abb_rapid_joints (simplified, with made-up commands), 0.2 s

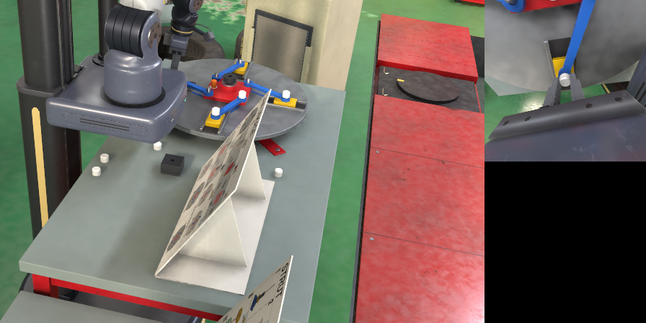R joints -79 39 118 17 27 55, 86 299 101, -13 -2 -99, 16 -99 0, 20. Torso joints 585. Base. Camera 546 -1459 1011, -11 82 -56, 98 19 9
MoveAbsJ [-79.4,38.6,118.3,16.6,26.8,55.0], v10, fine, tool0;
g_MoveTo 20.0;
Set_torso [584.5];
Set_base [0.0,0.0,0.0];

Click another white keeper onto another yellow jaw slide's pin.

MoveAbsJ [-79.4,39.7,118.3,17.0,25.7,54.5], v40, fine, tool0;
g_MoveTo 0.0;
Set_base [0.1,0.0,0.0];
